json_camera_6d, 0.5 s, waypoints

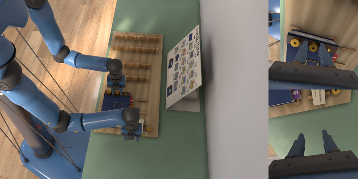R -12 239 1413, 0 57 82, 100 8 -5, 48. L -94 12 1593, 0 57 82, 100 1 -1, 32. Base. Camera 1399, 0 -57 -82
{"right": {"position": [-0.012, 0.239, 1.413], "rotation": [0.092, -0.820, 0.565, 0.996, 0.078, -0.048], "gripper": 0.048}, "left": {"position": [-0.094, 0.012, 1.593], "rotation": [0.013, -0.824, 0.567, 1.000, 0.010, -0.009], "gripper": 0.032}, "base": [0.000, 0.000, 0.000]}

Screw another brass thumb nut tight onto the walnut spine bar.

{"right": {"position": [-0.013, 0.239, 1.412], "rotation": [0.094, -0.821, 0.564, 0.996, 0.081, -0.049], "gripper": 0.048}, "left": {"position": [-0.095, 0.013, 1.594], "rotation": [-0.910, -0.343, 0.234, 0.415, -0.752, 0.512], "gripper": 0.032}, "base": [0.000, 0.000, 0.000]}
